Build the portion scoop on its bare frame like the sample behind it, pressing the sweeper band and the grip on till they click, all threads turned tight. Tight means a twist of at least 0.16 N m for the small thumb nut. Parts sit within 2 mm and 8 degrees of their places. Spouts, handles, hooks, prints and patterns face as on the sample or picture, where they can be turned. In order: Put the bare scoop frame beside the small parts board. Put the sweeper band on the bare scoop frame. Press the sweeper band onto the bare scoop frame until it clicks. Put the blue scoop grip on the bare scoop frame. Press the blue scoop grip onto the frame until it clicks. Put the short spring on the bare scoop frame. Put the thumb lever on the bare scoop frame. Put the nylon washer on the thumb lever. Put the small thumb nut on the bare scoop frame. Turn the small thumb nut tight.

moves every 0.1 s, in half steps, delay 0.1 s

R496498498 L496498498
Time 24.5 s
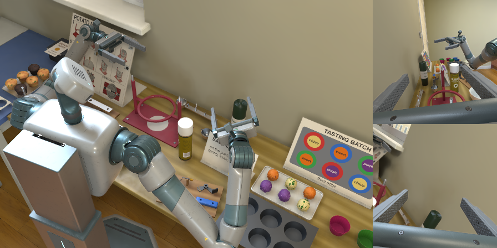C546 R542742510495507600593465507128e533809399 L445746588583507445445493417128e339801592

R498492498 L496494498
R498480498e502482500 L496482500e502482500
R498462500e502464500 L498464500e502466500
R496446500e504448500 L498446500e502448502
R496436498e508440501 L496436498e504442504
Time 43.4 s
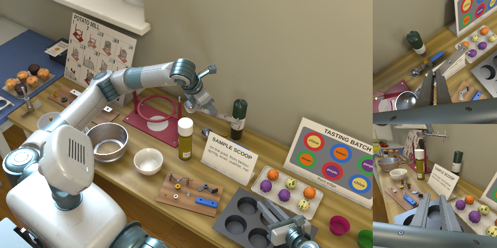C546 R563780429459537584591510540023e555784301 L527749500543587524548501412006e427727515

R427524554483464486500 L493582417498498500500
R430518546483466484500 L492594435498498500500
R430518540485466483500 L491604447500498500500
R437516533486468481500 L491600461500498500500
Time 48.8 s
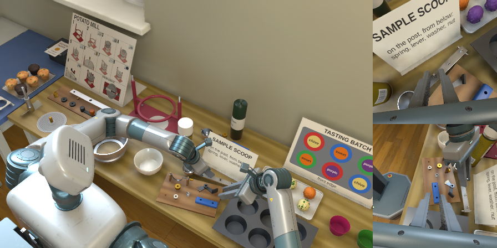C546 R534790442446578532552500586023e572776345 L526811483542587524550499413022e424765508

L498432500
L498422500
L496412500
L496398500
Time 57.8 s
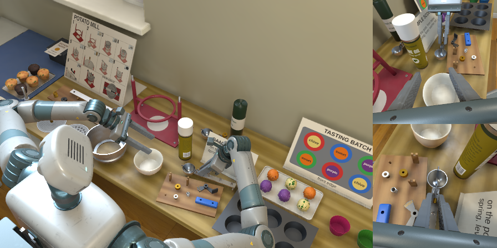C546 R516815486453586520540500592016e556783391 L466792501576564494492500400067e330756507

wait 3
R498480498
R492466499498500498500
R471464509495500488500
R448478519490500477500
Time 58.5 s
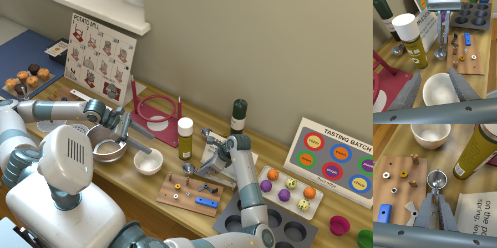C546 R515812486454586520540500592016e556781394 L466792501576564494492500400067e330756507

R433494526489500471500
R433508526487500471484e453482580
R454526518492500479500
R475540508495500488500
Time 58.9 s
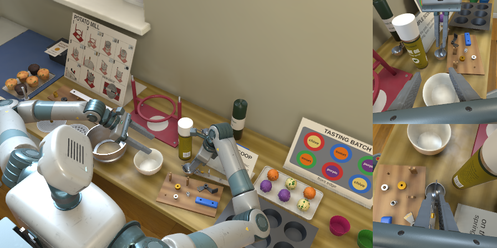C546 R505812491468594513540500592000e550777406 L466792501576564494492500400067e330756507

R494548499
R500546496
R500534498
R500524498
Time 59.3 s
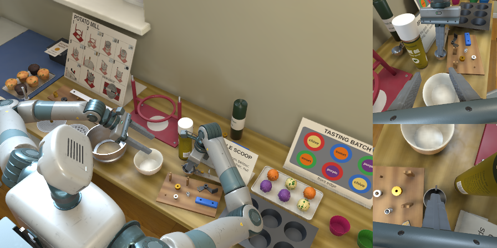C546 R503820491472595512540500592000e548780406 L466792501576564494492500400067e330756507

R500520498
R500522498
R500530496
R500540496
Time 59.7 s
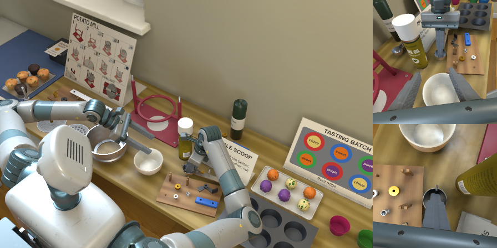C546 R503821492472595513540500592000e548780405 L466792501576564494492500400067e330756507

R500546496
R500552496
R500552496
hold
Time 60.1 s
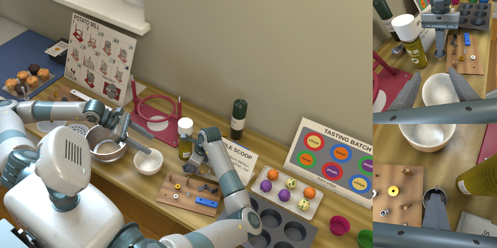C546 R503822492471595514540499592000e548781405 L466792501576564494492500400067e330756507

hold
R500538496
R500522496
R500498496
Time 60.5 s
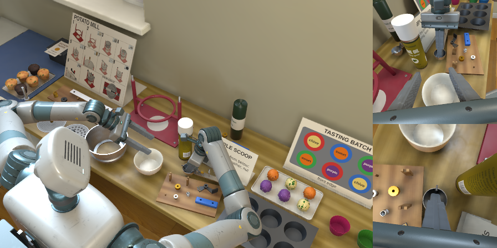C546 R503822492471595513540499592000e548780406 L466792501576564494492500400067e330756507

R500472496
R500442496e505478512
R501416492e509470513
R511422465504496504500e529472487
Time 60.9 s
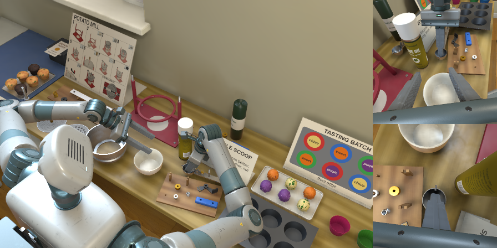C546 R503817492472595512540501592000e549778407 L466792502576564494492500400067e330756507

R524446436505494510500e557474449
R538474407505492514500e570492408
R546494390506492519539
R549506382506490519500
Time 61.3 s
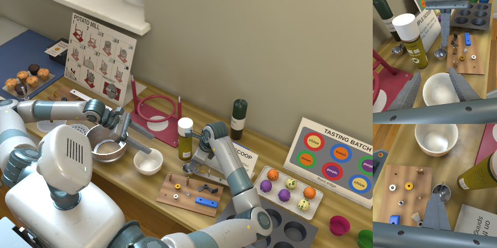C546 R507808481466593514537500593000e559776394 L466792501576564494492500400067e330756507

R549512380506490521500
R544514387504490518500
R539518397505492516500
R531522422503494512500
